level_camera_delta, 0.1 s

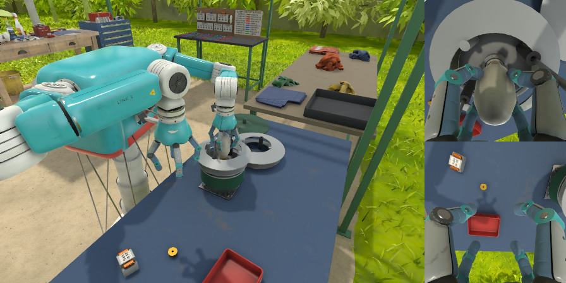R -86 367 468, 0 100 -1, 96 0 27, 69, tips 0 -41 123, 41 0 123, 0 41 123, -41 0 123. L 47 480 735, 0 100 0, 35 0 94, 45, tips 0 29 122, 30 0 123, 0 -29 122, -28 0 122. Base. Camera 679, 1 54 84, 100 -1 0

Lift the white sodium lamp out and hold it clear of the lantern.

R500500500500500500501t500501500i500500500m500500500r500500500 L500491500500500500485t500469483i457500471m502542472r541500472
